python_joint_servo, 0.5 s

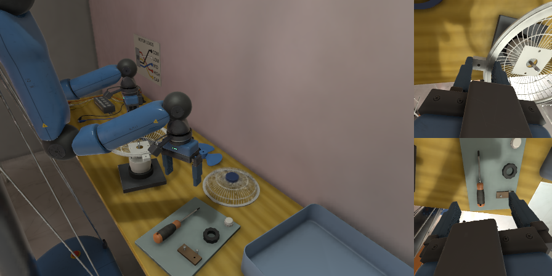R joints 31 1 115 0 -112 -53, 387 -400 216, 6 -4 -100, 37 -93 6, 94. L joints -25 4 107 3 -110 13, 418 45 194, -1 -5 -100, -23 -97 5, 39. Torso joints 831. Base. Camera 43 -947 718, 53 68 -50, 80 -59 5
right.servo_j([0.539, 0.011, 2.013, -0.003, -1.955, -0.922])
right.gripper.move(0.094)
left.servo_j([-0.438, 0.078, 1.864, 0.055, -1.926, 0.222])
left.gripper.move(0.039)
torso.move(0.831)
base.move(0.000, 0.000, 0.000)

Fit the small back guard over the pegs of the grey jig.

left.servo_j([-0.443, 0.053, 1.806, 0.060, -1.840, 0.224])
left.gripper.move(0.029)
